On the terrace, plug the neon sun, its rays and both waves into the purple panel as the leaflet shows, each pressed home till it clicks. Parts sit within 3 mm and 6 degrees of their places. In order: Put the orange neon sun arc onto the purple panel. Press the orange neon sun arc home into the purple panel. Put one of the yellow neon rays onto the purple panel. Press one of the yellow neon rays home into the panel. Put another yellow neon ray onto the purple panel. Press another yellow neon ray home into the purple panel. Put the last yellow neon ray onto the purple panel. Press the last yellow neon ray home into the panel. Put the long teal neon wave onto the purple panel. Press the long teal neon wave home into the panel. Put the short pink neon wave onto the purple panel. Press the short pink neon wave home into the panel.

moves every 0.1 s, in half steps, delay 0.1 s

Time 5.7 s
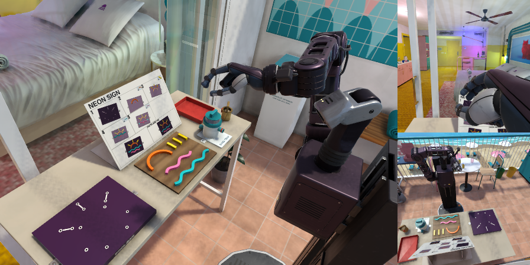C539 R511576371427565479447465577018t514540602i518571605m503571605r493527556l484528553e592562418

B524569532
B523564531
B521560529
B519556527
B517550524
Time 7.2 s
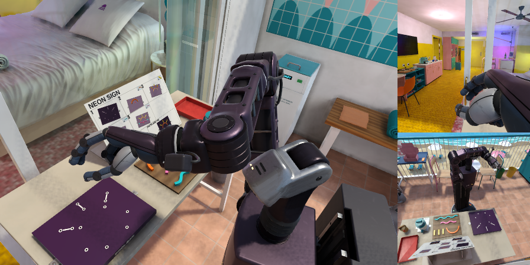C539 R466576310432565465433465565018t514540602i518571605m503571605r493527556l484528553e536562373

hold
R499502498496500498500
R497510502489498493500
R492522502475494482500e488510526
R489534504458492472500e480518540
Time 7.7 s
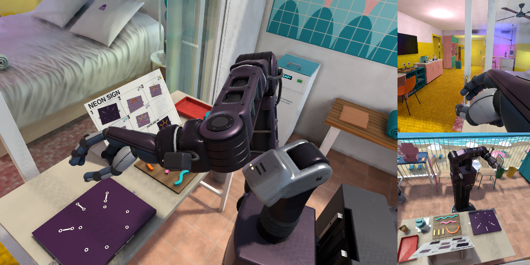C539 R466577310434565463432468566018t514540602i518571605m503571605r493527556l484528553e536562373

R488542507439490460500e473528556
R491546508421490449500e466540572
R492542510403492439500e462552585
R493532511385498428500e460564593
R489516521370504419500e462580601
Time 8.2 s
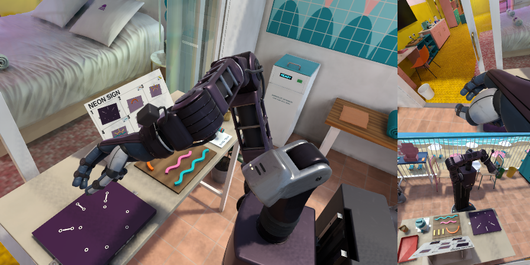C539 R465586310459553426427529562018t514540602i518571605m503571605r493527556l484528553e529570387

R481500539359512411500e472596605
R465484567347520402500e482612606
R445478603338530396500e494624604
R423484641335540391500e509630597
R404508683332548386500e527634589
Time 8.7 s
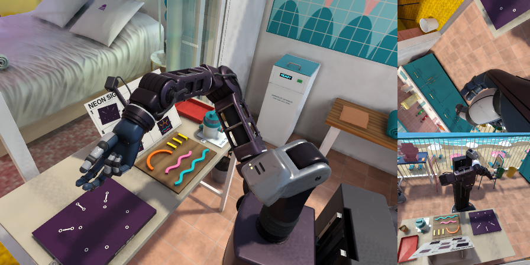C539 R458583322458473413484596478018t514540602i518571605m503571605r493527556l484528553e523593411

R396546720331554384500e546632577
R399596746335560386500e561624564
R421646759340566390500
R453692758346570394500
R494726741356574399500
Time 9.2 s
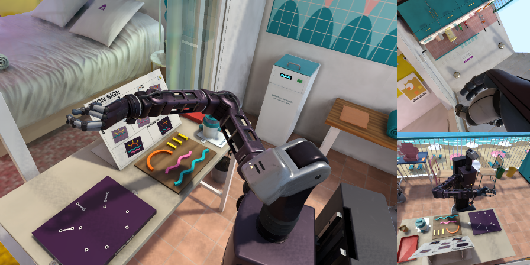C539 R435594371404472492507504400018t514540602i518571605m503571605r493527556l484528553e534622429

R537738711370576407500e593564519
R573734673385576415500
R597716636400572425500
R611690601415568434500
R610656572432558445500
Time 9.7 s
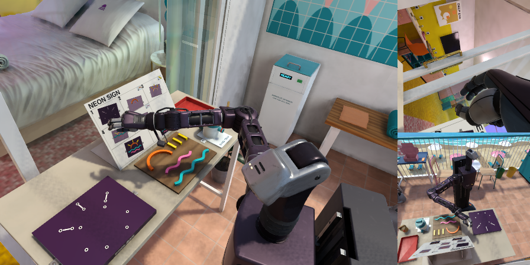C539 R443655427435571527424441472018t514540602i518571605m503571605r493527556l484528553e555637433

R601622549446550455500
R580586529462538467500
R554554517475526478500
R526526505488512488500
hold
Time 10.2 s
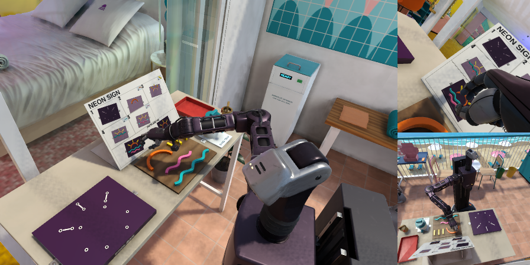C539 R466684439471595509408470525018t514540602i518571605m503571605r493527556l484528553e567639432

hold
hold
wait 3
R501496497
hold
hold
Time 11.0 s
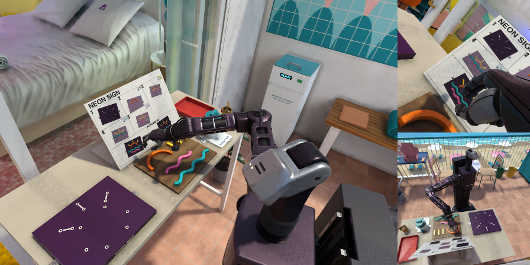C539 R468685439473596508408472527018t514540602i518571605m503571605r493527556l484528553e567638432

R499500498
hold
R499504498
R500516500
R499530503
R498546504499500498500
R499554505
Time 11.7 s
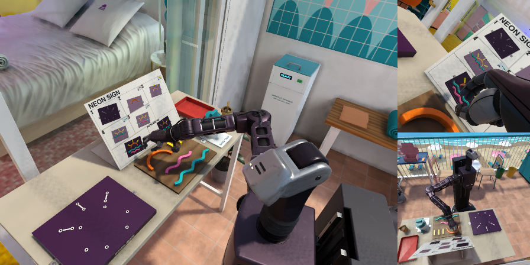C539 R468688440473596508408472527018t514540602i518571605m503571605r493527556l484528553e567639432

R498556504
R498548504
R497538502
R497526499
R499514498
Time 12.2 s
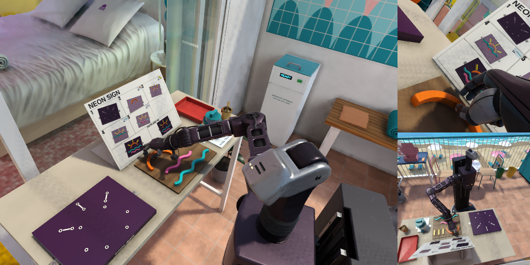C539 R467700441474596507408473527018t514540602i518571605m503571605r493527556l484528553e563642432

hold
Rt499499501
Rt499498501
Rt499499501i500499500m500499500
Rt501503499i500490500m500490500
Rt502506497
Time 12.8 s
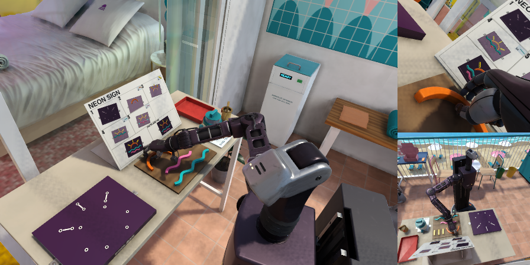C539 R467701441474596507408473528016t514541602i518570605m503570605r493527556l484528553e563643432

Rt502508495
Rt502508495i500495500m500495500
Rt501509494i500492499m500494500
Rt500509494i500489499m500492499
Rt500510494i500487498m500490498
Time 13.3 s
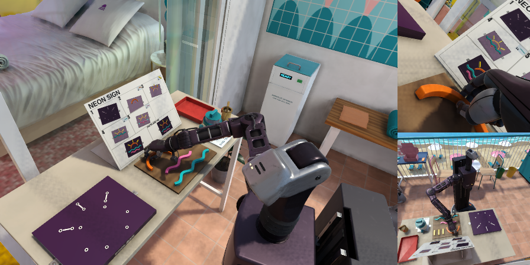C539 R467702441474596507408473528007t516544600i518564606m503563606r493527556l484528553e563643432

Rt500512493i499486497m500490497
Rt500514493m501490497
hold
hold
hold
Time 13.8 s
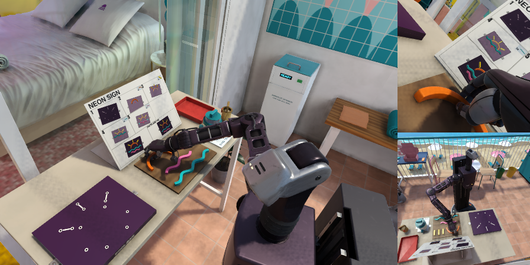C539 R467701441474596507408473527006t514542601i517561606m503561606r493527556l484528553e563643432

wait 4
R502486499
R501468497
R497442495
R491426485
R474428457
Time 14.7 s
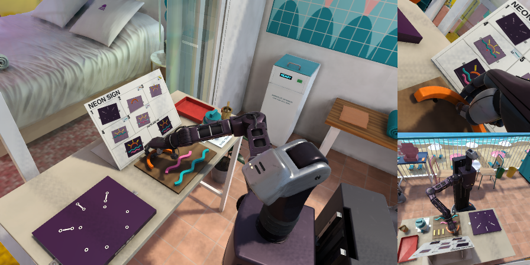C539 R467697441474596507408473528006t514542601i517561606m504561606r493527556l484528553e564641432

R460444428
R444462405
R440474399
R439484394
R439488394
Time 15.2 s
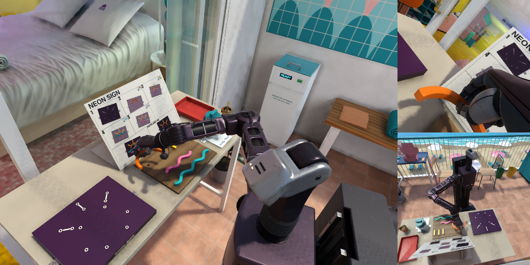C539 R457684425474596508408473528006t514542601i517561606m504560606r493527556l484528553e555641433

R438492392
R438496395
R439500394
R439504394502498499500
R439506394
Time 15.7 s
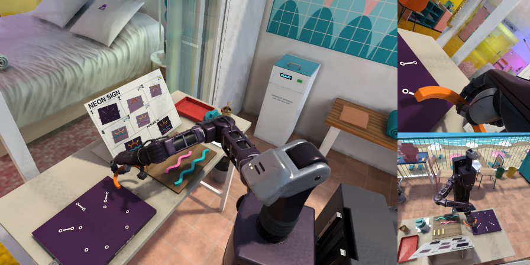C539 R442683400474596507408473528006t514542601i517561606m504560606r493527556l484528553e532647429

R441510396e403516446
R441514396e406512439
R443518399501500502500
R451528410
R463536429
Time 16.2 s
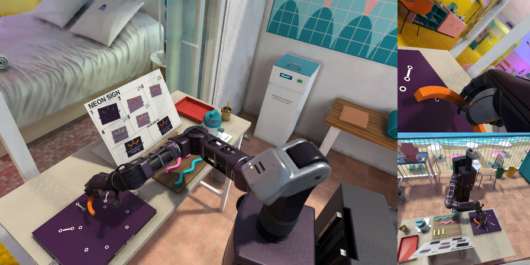C539 R428686376474596508407473527006t514542601i517561606m504560606r493527556l484528553e509651415

R480540458
R492538482
R500524496
hold
hold
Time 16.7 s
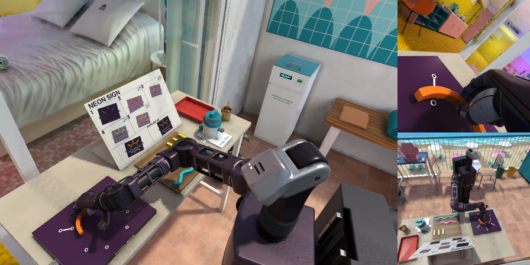C539 R422694366474596508408473527006t514542601i517561606m504560606r493527556l484528553e502657407

hold
hold
hold
R502498496
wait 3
R501500497500498500500
R501502497501496497500
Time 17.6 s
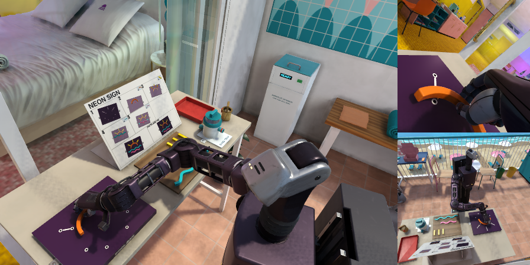C539 R423694366474596508408473527006t514542601i517561606m504560606r493527556l484528553e502657407

R501504497502496496500
R501504497
R501506497502498499500
R501508497
R501508497
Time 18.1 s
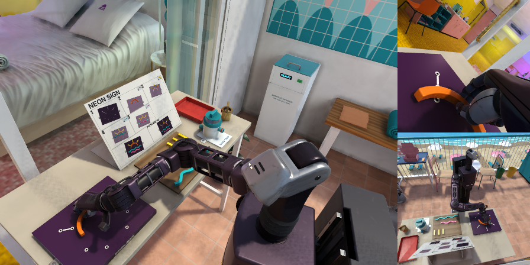C539 R423696366475597508406474524006t514542601i517561606m504560606r493527556l484528553e502657407

R502508496
hold
R501502497
hold
hold
hold
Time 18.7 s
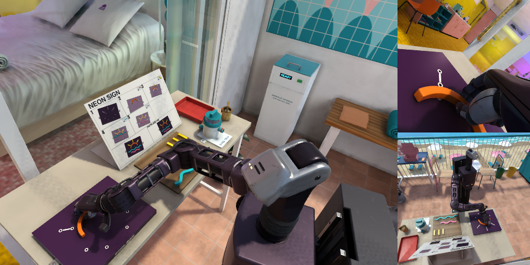C539 R423697366475597508406474524006t514542601i517561606m504560606r493527556l484528553e502658407

Rt500494503i500511500m500513500
Rt499491504i500516500
Rt499489504i499517499m501514499
Rt500496501i500506499m500506499
Rt500503498i500497500m500499500
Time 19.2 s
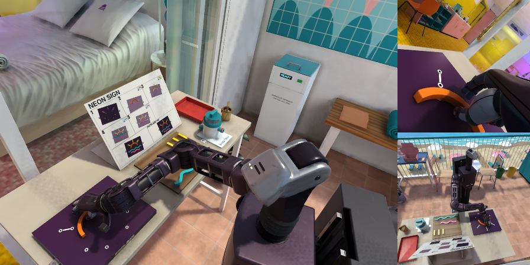C539 R423697366475597508406474524029t514534604i517577605m504574605r493527556l484528553e502658407

Rt501508496i501494501m499496501
Rt501506497
Rt500502499i500498500m500498500
Rt500500501
Rt499499501
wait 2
R502492496499502498500
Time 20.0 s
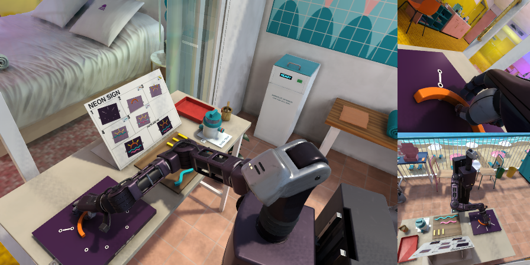C539 R423697366475597508406474524019t514539602i517571606m504571606r493527556l484528553e502658407

R504486495500502496500e494482501
R506480494499502494500e491474501
R509482495499502491500e491474501
R517486493498504492500e494478501
R523492491499504491500e495478503
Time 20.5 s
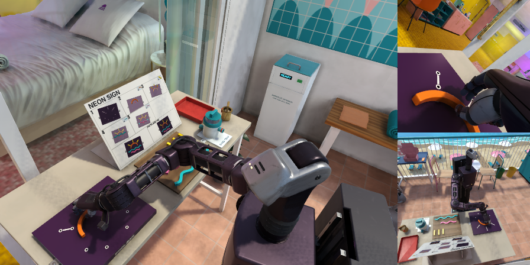C539 R424694366480598508406479526019t514539602i517571606m504571606r493527556l484528553e501654407

R523500491499504494500e498480504
R517506493500502496500e497482502
R510512494e498490501
R504516495e497494499
R502518496e496494498
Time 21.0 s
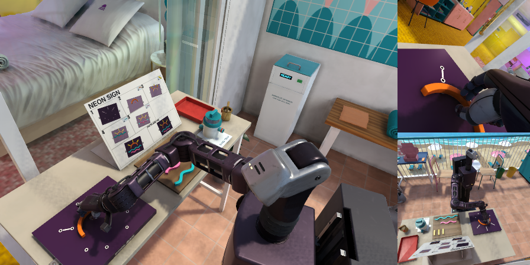C539 R428695364483598508406482528019t514539602i517571606m504571605r493527556l484528553e500650407

R501524497e496494498
R501528497i501499500e495496496
R499530498i502498500e499502498
Ri502497500m500498502e498504497
Ri502496500m500497503
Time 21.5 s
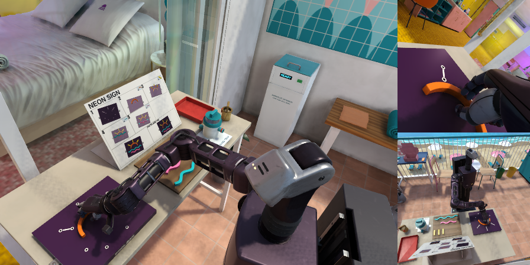C539 R428696364481598508406479528020t514539602i517572605m503572604r493527556l484528553e500648407

Ri502495500m500496503
Ri502494500m500495503
Rm500495503
R499512498i500495500
R501486497i498497501m501496503e498472504
R507456512497496490500i497500501m501497502e508444518
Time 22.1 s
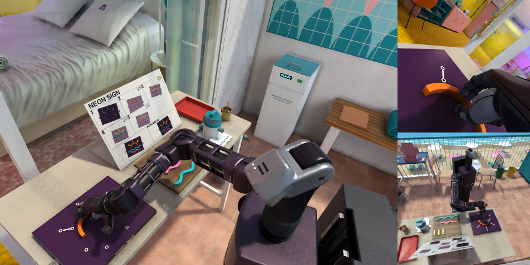C539 R428696364480598509406479528017t514539602i519568605m503571606r493527556l484528553e499647407

R520426534499488491500i498504500m501498500e530428538
R542422566502478492500i500504499m500502498e564436564
R559444591506470490500m500503498
R568466611507464489500
R572478618507460489500
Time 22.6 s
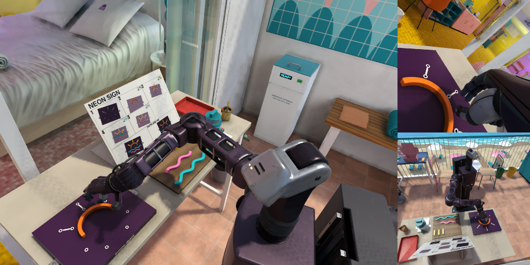C539 R433684372486599507403484519017t514539602i517570605m504569606r493527556l484528553e510635418

R572484618507460489500
R574488617509462488500
R572492618510462489500
R572496618510462489500
R572498618511460491500
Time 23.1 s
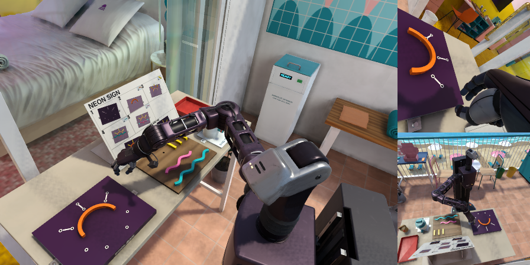C539 R452680404493599511402494483019t514539602i518571605m504571606r493527556l484528553e539631431

R571502616512460493500
R571508616512460493500
R571512616512460493500
R574516617515460494500
R573518615515460494500
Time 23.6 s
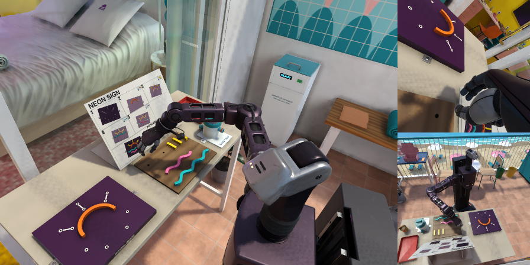C539 R469680433494598517412503453019t514539602i518571605m504571606r493527556l484528553e557634433

R569524608514464496500
R559532595512468497500
R542542571510476497500
R521544539506486499500
R505536513
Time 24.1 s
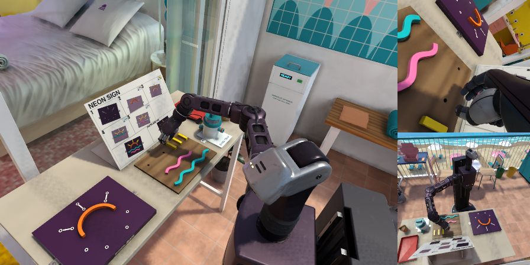C539 R484687458491597524428510431019t514539602i518571605m504571606r493527556l484528553e560636433

R501520502
R501506497502500499500e497494502
R501500497
hold
hold
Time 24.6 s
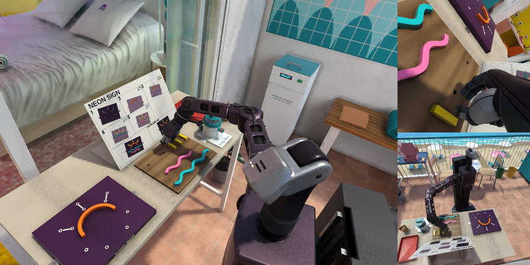C539 R485692460490596525430511429019t514539602i518571605m504571606r493527556l484528553e559636433

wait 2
Rt499484502i500487500m500487499
Rt499475502i502491502m499490502
Ri501490501m499490502
Ri500489500m499489501
Ri499487498m500487498
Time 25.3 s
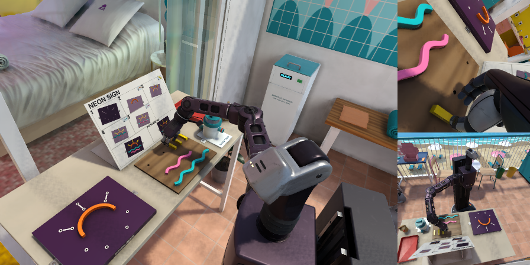C539 R485692460490596525430512429029t513518604i519561607m503560607r493527556l484528553e559636433

Ri499487497m501489497
Ri499489497m501494498
hold
Rm500499500
Ri500499500
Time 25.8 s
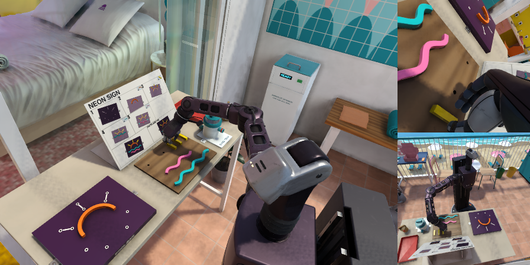C539 R485692460490596525430512429017t512514604i517543603m504546605r493527556l484528553e559636433

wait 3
R499510498
R497522499
R496532500501498497500
R496532500
R497528499
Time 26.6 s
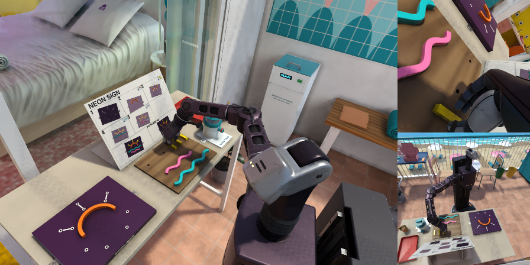C539 R485696461491596525430512429017t512514604i517542603m504546605r493527556l484528553e557637433

R500520500
R501510497
R501504497
hold
hold
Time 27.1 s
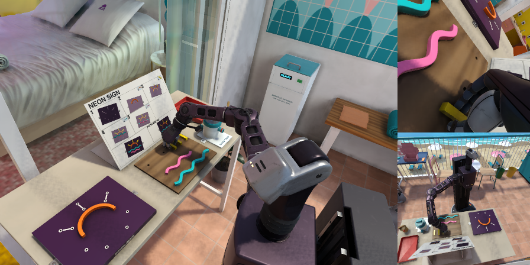C539 R484700461491596525431512429017t512514604i517542603m504546605r493527556l484528553e556639433

hold
Rt500510500i500498499m500498499
hold
hold
Rt500508500i500498499
Rt501511499i500496498m500499499
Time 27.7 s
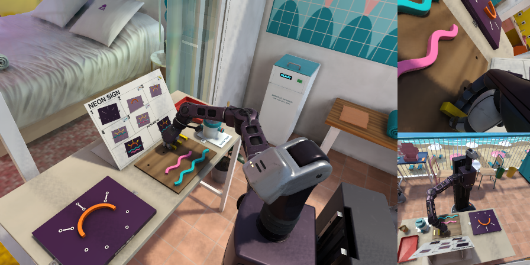C539 R484700461491596525431512429010t512520605i517541603m504545604r493527556l484528553e556639433

Rt501514498i500494496m500498498
Rt502515497i499493496m500497498
Rt502516495i499491494m500496497
Ri499489494m500495498
hold
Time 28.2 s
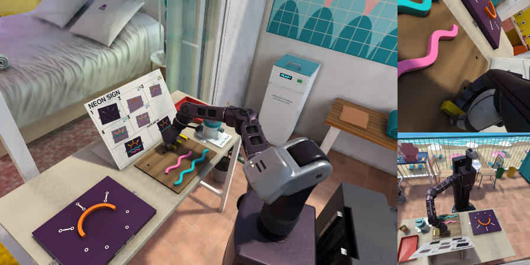C539 R485700461491596525431513429007t512523605i518542602m503545604r493527556l484528553e556639433

hold
hold
hold
hold
R498498497
hold
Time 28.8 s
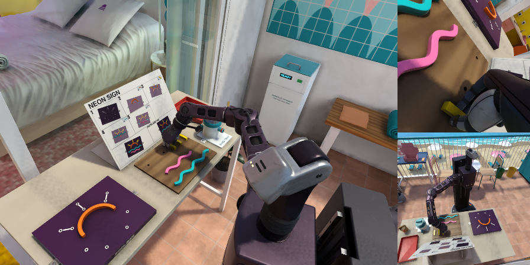C539 R484701461491596525431513429007t512522605i515541601m503543603r493527556l484528553e556639433

hold
hold
R499482498
R499464498
R496440493
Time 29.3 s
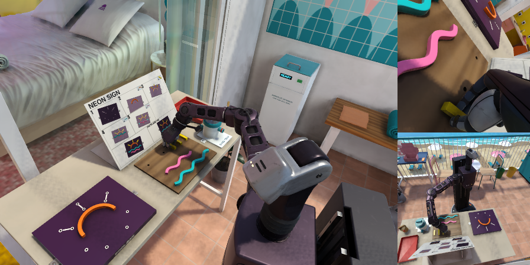C539 R484700461491596525431513429007t512522605i515540601m503543603r493527556l484528553e556639433

R491428485
R470430462
R448444436
R431462415
R424472408
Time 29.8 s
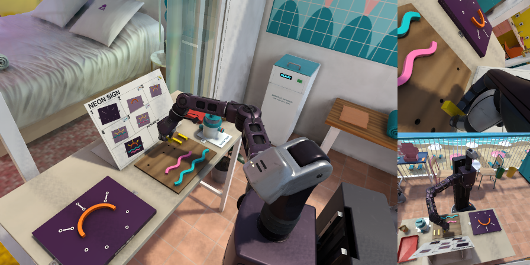C539 R479685455491596526431513429007t512522605i515541601m503543603r493527556l484528553e556635433

R423482406
R421484405
R421488405
R421488405
R422492404
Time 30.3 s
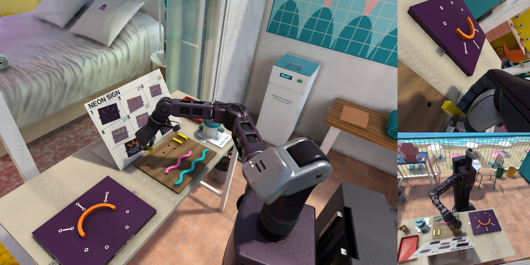C539 R460681433492596526431513429007t512522605i515541601m503543603r493527556l484528553e544634432

R422496404
R422500404
R422502404
R423504406
R423506406
